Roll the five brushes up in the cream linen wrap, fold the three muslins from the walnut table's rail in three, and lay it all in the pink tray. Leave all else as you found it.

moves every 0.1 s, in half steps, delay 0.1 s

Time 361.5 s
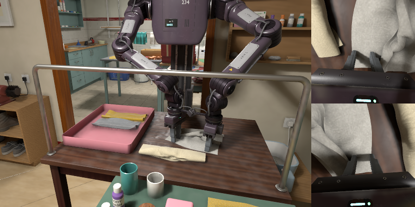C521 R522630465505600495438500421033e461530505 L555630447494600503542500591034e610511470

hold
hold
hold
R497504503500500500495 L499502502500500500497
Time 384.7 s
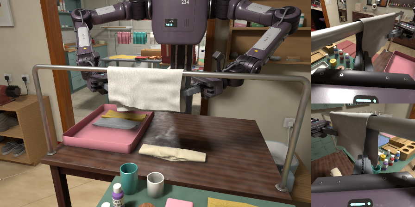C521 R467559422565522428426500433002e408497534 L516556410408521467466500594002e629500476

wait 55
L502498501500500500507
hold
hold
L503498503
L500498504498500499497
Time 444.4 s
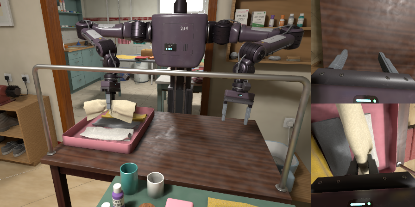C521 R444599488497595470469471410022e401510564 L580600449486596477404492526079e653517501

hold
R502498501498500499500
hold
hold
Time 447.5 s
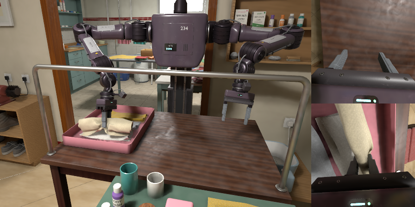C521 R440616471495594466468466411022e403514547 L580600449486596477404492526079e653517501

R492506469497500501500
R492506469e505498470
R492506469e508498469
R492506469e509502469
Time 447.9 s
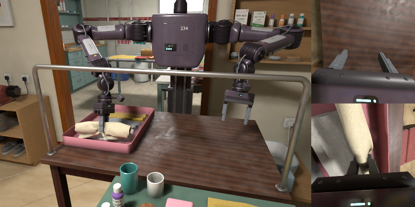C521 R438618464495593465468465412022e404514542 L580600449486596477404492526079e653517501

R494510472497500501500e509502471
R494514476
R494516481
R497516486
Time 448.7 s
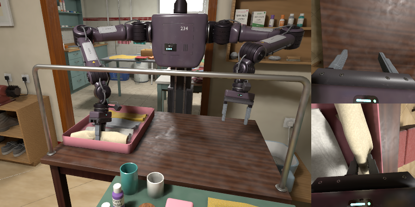C521 R436625455495593464468464412022e407516533 L580600449486596477404492526079e653517501

R499502502
hold
hold
hold
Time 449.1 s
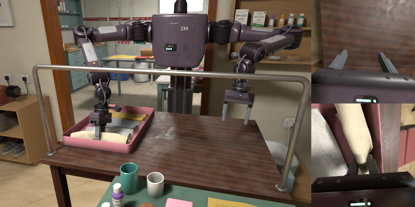C521 R436625455494593464468464412021e407517532 L581600449486596477404492526079e653517501

hold
hold
hold
R499502502503500497500
R500504504508500497500
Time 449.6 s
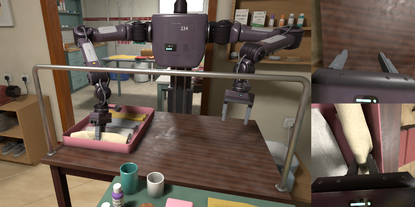C521 R436625455494593464469464412021e407517532 L581600449486596477404492526079e653517501

R501504503508500497500
R501504503508500497500
R501504503
hold
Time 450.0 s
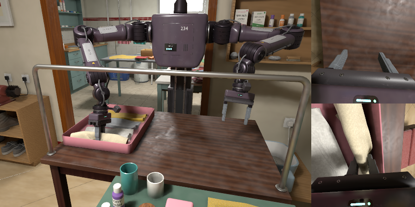C521 R436626455496595470468470410022e408517530 L581600449486596477404492526079e653517501

hold
R499498502500500500500
hold
hold
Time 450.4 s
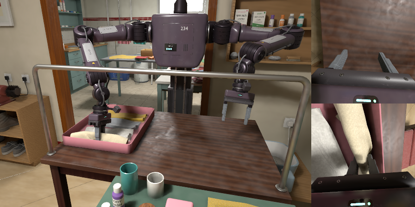C521 R436626455496595470468471410022e409517530 L580600449486596477404492526079e653517501

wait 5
R499498502500500500510
R501500503501500498504
R501502503501500498508
R500502504
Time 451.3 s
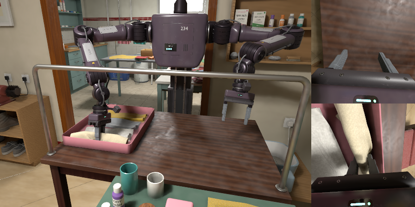C521 R436626455496596471468471410022e409517530 L581600449486596477404492526079e653517501

R500500504501500498506
R500498504
R501496503500500500504
R501498503
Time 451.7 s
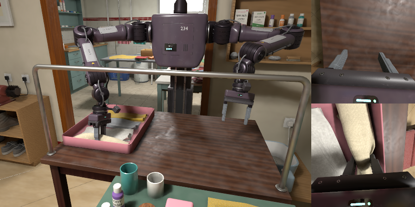C521 R436627455497596471468472410034e409517530 L580600449486596477404492526079e653517501

R501498503500500500504
R500498504
R500498504500500500504
hold
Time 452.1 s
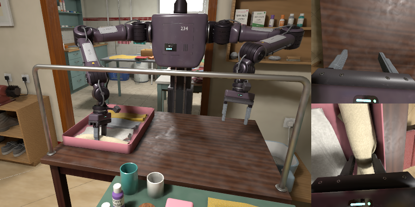C521 R436627456497596472468472410042e409517530 L580600449486596477404492526079e653517501

R500498504
R500496504
R499494502501500498500
R499488502
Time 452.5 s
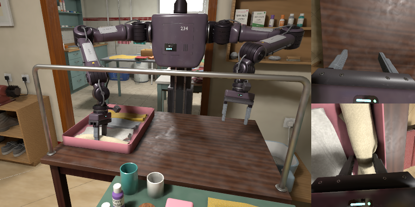C521 R436626456497596472468472410046e408517530 L580600449486596477404492526079e653517501

R500480504
R501472509
R503464510502500501503
R503460510
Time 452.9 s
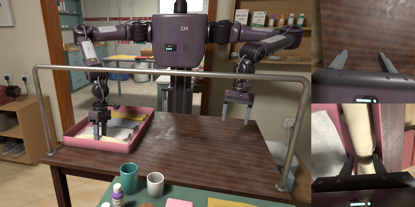C521 R436622457498596472467473409046e407515532 L580600449486596477404492526079e653517501

R502458511
R501456515
R502458518
R502458518498502499500
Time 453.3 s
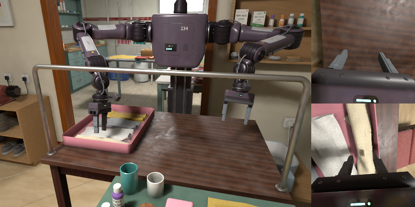C521 R437613459497596473468473409049e406512536 L581600449486596477404492526079e653517501

R499460519497500501500
R500466517497500501500e496486518
R501472513
R500478511
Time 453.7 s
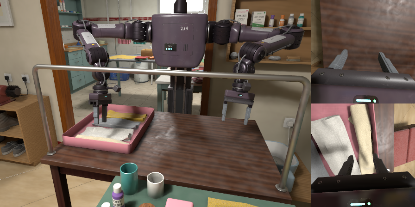C521 R437605463497596471467472410049e404509542 L580600449486596477404492526079e653517501

R500484506
R500492504
hold
R501500503497500501500
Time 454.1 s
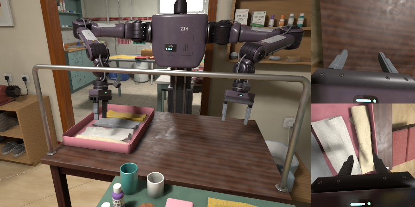C521 R437601464497596471467472410049e403508544 L580600449486596477404492526079e653517501

hold
R499500504500500500500
hold
R499498504500500500506
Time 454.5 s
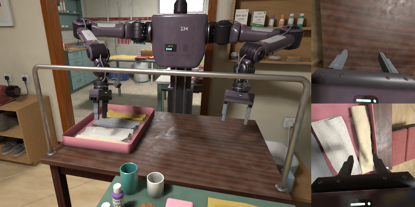C521 R437601464497595470467471410049e403508545 L580600449486596477404492526079e653517501

R490490509
R478480517499504502515
R464470527497506503500
R453462534496506505510
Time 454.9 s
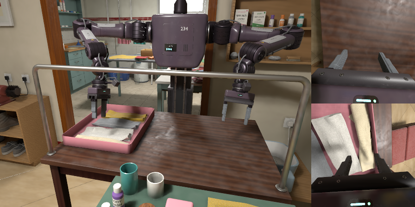C521 R434600466496595470466471411064e403508548 L580600449486596477404492526079e653517501

R446458542496508505500
R441456542496510505510
R441456542495510507500
R442456540495508507511
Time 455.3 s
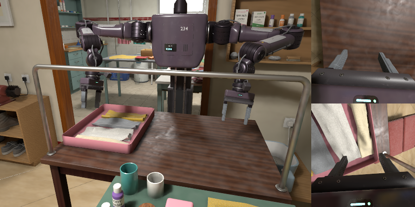C521 R423591474491594468462466414084e401510564 L580600449486596477404492526079e653517501

R441456542498508506500
R443456543498508506507
R452460537496508505500
R461468530497508503503
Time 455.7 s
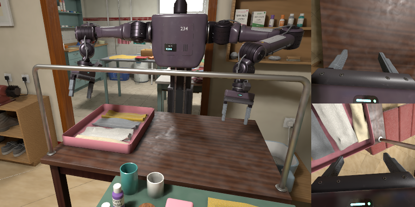C521 R409581483484593465458462417103e403514578 L580600449486596477404492526079e653517501

R471476521499506504500
R482484514
R491492507
hold
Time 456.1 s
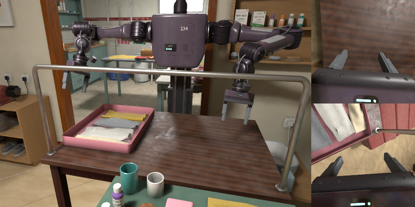C521 R403575488481592465456460420106e405516584 L580600449486596477404492526079e653517501

hold
hold
hold
hold
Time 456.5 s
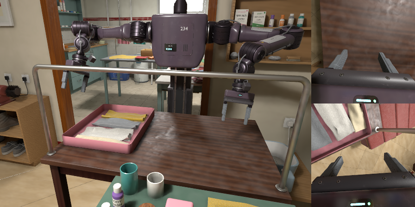C521 R402575488481592465456460420106e405516585 L580600449486596477404492526079e653517501

hold
hold
hold
hold
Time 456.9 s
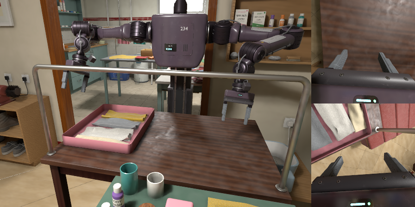C521 R402575488481592465456460420106e405516585 L580600449486596477404492526079e653517501

done
